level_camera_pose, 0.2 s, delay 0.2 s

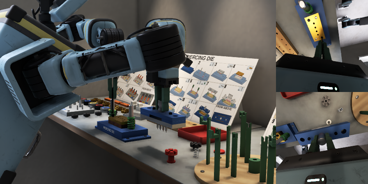R 73 241 1268, 1 100 0, 51 0 -86, 24. L -93 247 1529, 0 100 0, -100 0 0, 4. Base. Camera 384, 0 15 99, 100 0 0
R518560567501600500551500414024 L477562632500600500400500500004 B500500500

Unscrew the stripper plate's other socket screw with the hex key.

R518559567501600500551500414000 L478561631500600500410500544000
